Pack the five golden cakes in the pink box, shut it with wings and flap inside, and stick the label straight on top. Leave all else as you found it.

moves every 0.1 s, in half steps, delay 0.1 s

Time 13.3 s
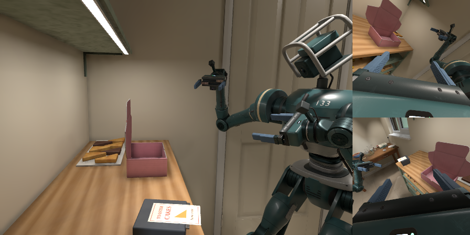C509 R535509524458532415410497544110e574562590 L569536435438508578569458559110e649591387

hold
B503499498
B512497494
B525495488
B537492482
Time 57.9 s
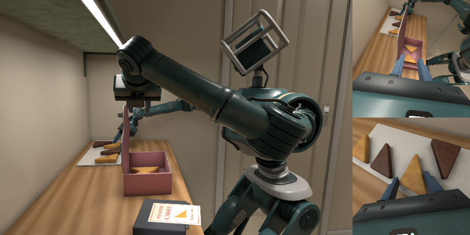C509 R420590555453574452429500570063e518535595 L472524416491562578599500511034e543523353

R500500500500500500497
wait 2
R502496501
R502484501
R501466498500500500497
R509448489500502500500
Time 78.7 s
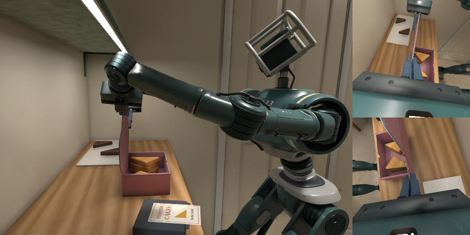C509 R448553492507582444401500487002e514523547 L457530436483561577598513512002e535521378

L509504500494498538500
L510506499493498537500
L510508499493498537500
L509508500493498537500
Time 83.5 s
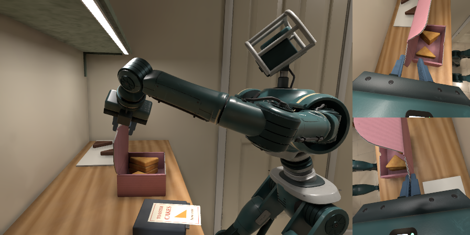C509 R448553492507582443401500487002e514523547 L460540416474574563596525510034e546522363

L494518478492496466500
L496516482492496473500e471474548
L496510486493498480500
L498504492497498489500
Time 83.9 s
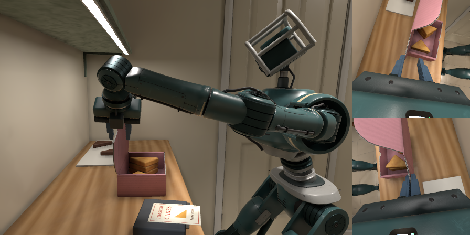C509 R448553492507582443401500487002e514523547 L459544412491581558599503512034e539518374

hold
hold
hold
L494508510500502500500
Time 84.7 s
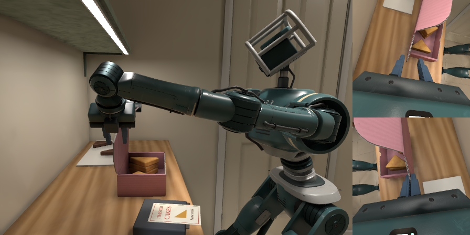C509 R448553492508582443401500487002e514523547 L456548416495582558600500509034e534518382

L484524521
L491512511500502500500
L498504503
hold
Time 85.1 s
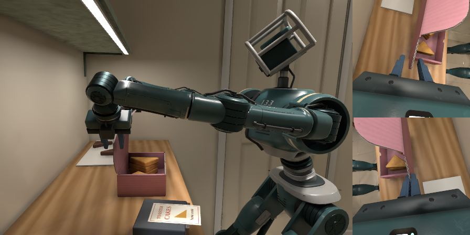C509 R448553492508582443401500487002e514523547 L454553420496582558600500507034e531520390

L500500500500500500466
hold
hold
hold
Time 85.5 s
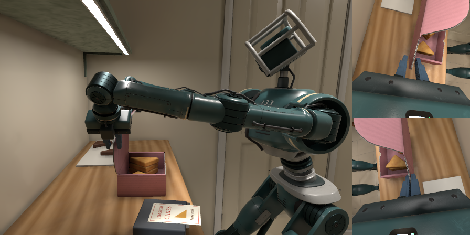C509 R448553492508582443401500487002e514523547 L454553420496582558600500507017e530520390

hold
hold
R502500501500500500500 L500500500500498500500
R504500500500508500500 L502500501500492500500
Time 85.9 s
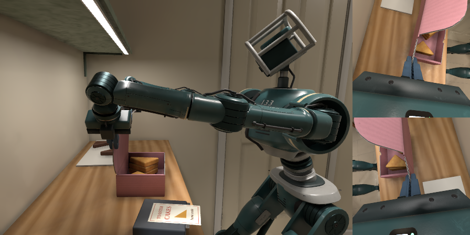C509 R448553492507582443401500487002e514523547 L454553420496582558600500507003e530520390

R507500499500516500500 L504500500498484499500
R510500499500526500500 L508500502498474499500
R511500497500534500500 L511500501498466499500
R513500498500536500500 L511500504500462500500
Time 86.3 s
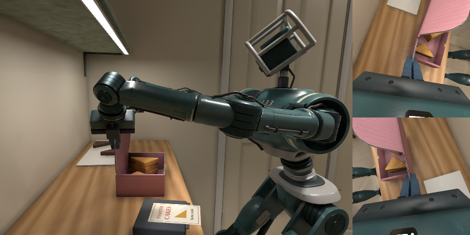C509 R450553492499582443400500502002e515524554 L455553420488582556598500521003e534521380

R513500498501536498500 L511500504501462498500
R514500496501538498500 L512500507501462498500
R514502496500538500500 L514500508499462497500
R515502494500538500500 L514500508499462497500
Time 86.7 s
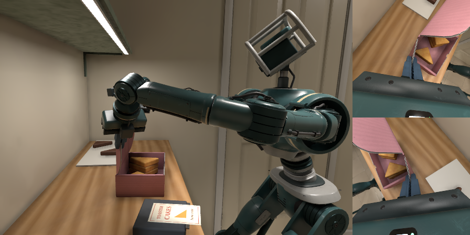C509 R452553491483582445404500529002e520524564 L457553421472582551588501547002e542521368

R513502494499538497500 L511500509500462496500
R511502493499538497500e512482516 L510502510502462497500
R511502493500538500500 L510502510501462498500
R511502493500536500500 L510502510501462498500e513474494
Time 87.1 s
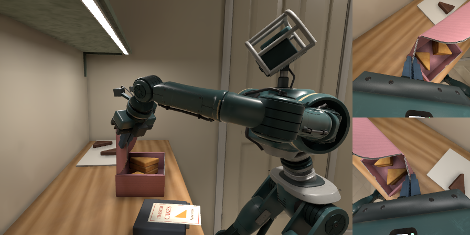C509 R455553490468582452416500554002e523522569 L460553422459581541572501570003e547518362

R508502493501536498500 L507502511500464496500
R507502492501538498500 L507502511500464496500
R508504491500538500500 L507502511501462498500
R509504492499538502500 L507504511501462498500
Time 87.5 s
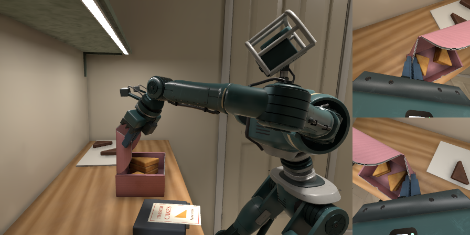C509 R457552489456581462434500575002e524519570 L461552424449581529550501587003e550513361

R509504492499538502500 L506504513501462498500
R509506492499538502500 L508506514501462498500
R509506492498536503500 L509508512502462501500
R509508492498536508500 L509508512502464505500
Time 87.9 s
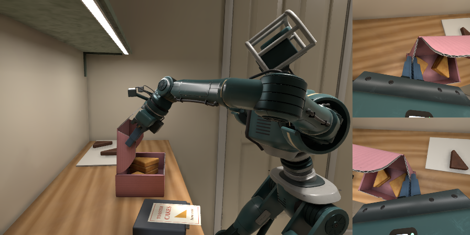C509 R459553486445580474457499590002e523516567 L463553427441579514525502597003e549508364

R511510493497536510500e491488479 L512510511502464508500
R513512494495534513500e491490479 L512512511503466511500
R515514494493532517500 L515516511503468515500
R515518497491528520500 L517518507503472520500
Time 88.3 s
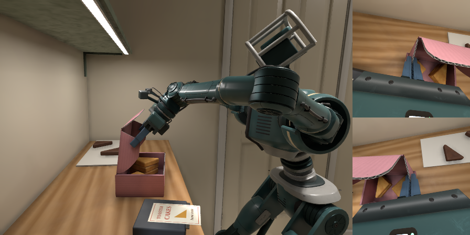C509 R463554484433573487480499598002e521513563 L466554430431572499500501600003e547505367

R518520501491524525500 L519522504502478524500
R519524504490514529500 L519526499500486528500
R517526507491506532500 L518528496497494530500e496520495
R515524511498496529500 L517526494493504528500e502520488
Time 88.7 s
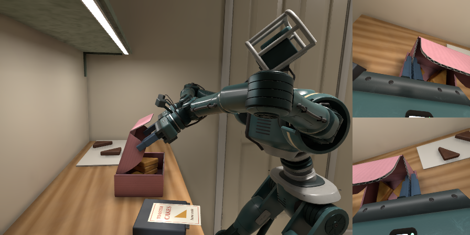C509 R467557483417556492492501600003e520516561 L470557432417556492488497599003e545507368

R514522512502488524500 L515524490489512524500
R509518512504486518500 L511520488488514516500
R507514511504486514511 L505514487490510510500
R503516511 L500516491493504505500
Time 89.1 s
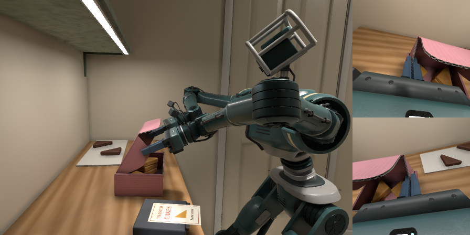C509 R470559484410540486483497599004e521521565 L474559431409540498499501600003e547511365

hold
hold
R499502506501500498519
R509502508501500494500e505486503 L497508494
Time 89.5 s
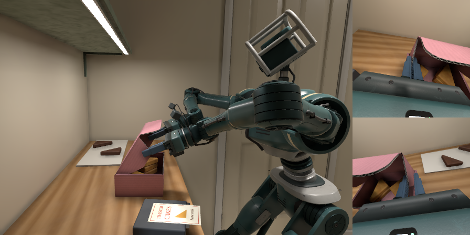C509 R471561485410539484481497598019e522522567 L474560431408538500501503600003e548513363

R523502504503500486500e504482505
R541504505505500475500e507482508
R551506511506500469500e510478510
R554504519506496469500
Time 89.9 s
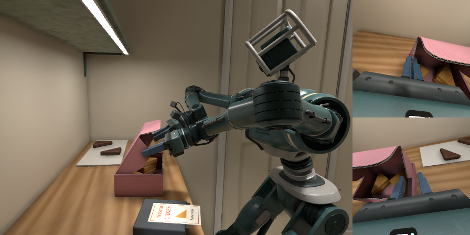C509 R477562487416551485480497598034e523519568 L474561431408538499500503600003e548512364

R541498530509492473500
R516488553510482483500
R495476570510472494540
R481458565512468500540
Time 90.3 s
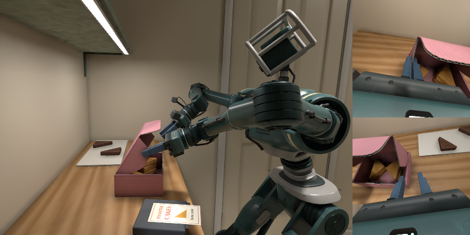C509 R484560495426565481471495595034e530516577 L474561431408538499500503600002e548513364

R474438545511466501540
R470418517511466501500e541476525
R468406500511466501500
R468404487513466501500
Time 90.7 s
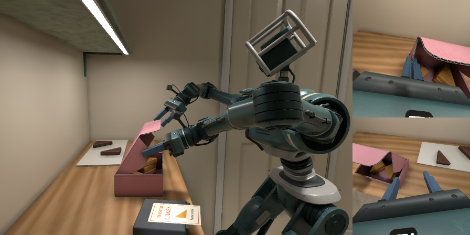C509 R478546503432566468449488585067e544515590 L474561431408538499500503600002e548513364

R470410480513466501500
R477428464511464501500
R487448446511464501500
R497476425512466502500e461470451
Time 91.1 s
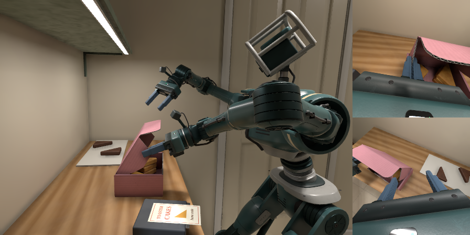C509 R473528497441569457429481568076e541508586 L474561431408538499500503600002e548513364

R504496408512466502500e456472443
R508508397511466501500e452478434
R509512395511466501500e453484429
R512514399511468501500
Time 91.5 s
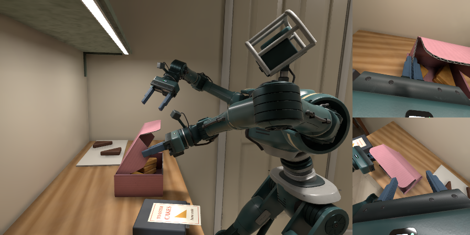C509 R474528478452572450415475546076e532502574 L474561431408538499500503600002e548513364

R509512406509470500500
R506510428507476499500
R504506452504484500500
R502502476502492501500
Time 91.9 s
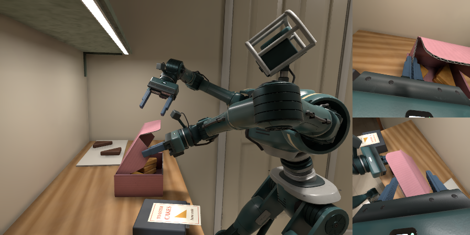C509 R475530460462576446408473527076e524501559 L474561431408538499500503600002e548513364

hold
hold
R499502502
R498504499
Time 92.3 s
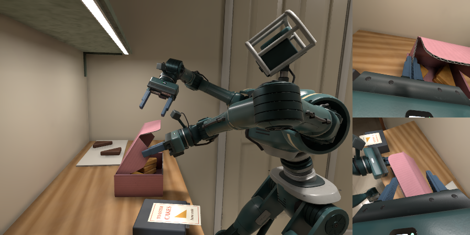C509 R476530458463576446407472525076e523501557 L474561431408538499500503600002e548513364

R496512495500502500500
R492522491500506500500
R488534489500510500500
R486540485500510500500
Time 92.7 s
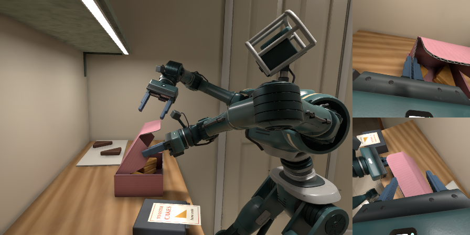C509 R475533457461575447408472528076e522501556 L474561431408538499500503600002e548513364

R486536485500508500500
R488526489500508500500 L498508495499498497512
R494516494
hold
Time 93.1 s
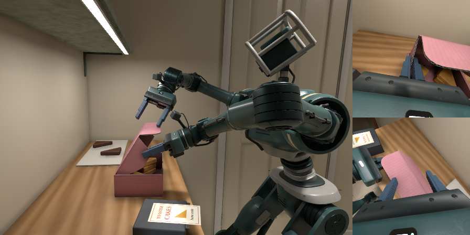C509 R472539455459576449410472533075e520503553 L474561430408538499500503600007e548513363

R500502500
L500498500501500498520
L511500501499500493500
L527502501500500484500
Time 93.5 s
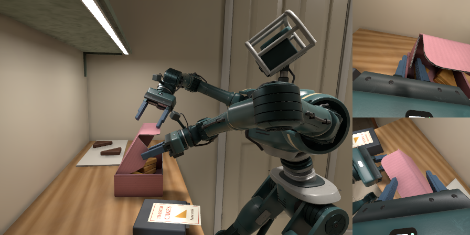C509 R472540455458576449410472533075e520503553 L474561430408540498500503600028e548513363

L546504503502500476500e515474494
L556506502504500468500e521468491
L557506493504502465500
L550504478507504467500
